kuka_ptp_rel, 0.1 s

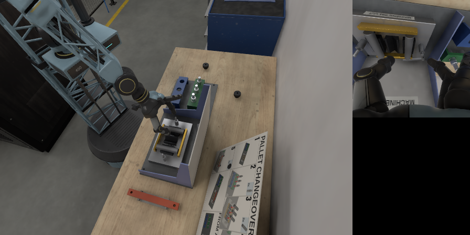R joints 31 36 30 125 105 -1 131, 691 4 114, 41 22 -89, -41 91 3, 85, tips 0 -55 176, 30 124 157, 0 53 178, -30 124 157. Torso joints 558. Camera 1067 -304 849, -41 38 -83, 79 61 -11

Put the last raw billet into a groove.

PTP_REL {A1 3.28, A2 2.58, A3 5.30, A4 -1.67, A5 4.60, A6 -5.07, A7 -6.37}
GRIP(105.7)
SET_thumb({thumb_x 0.0, thumb_y -3.4, thumb_z 0.0})
SET_middle({middle_x 0.0, middle_y 3.4, middle_z 0.1})
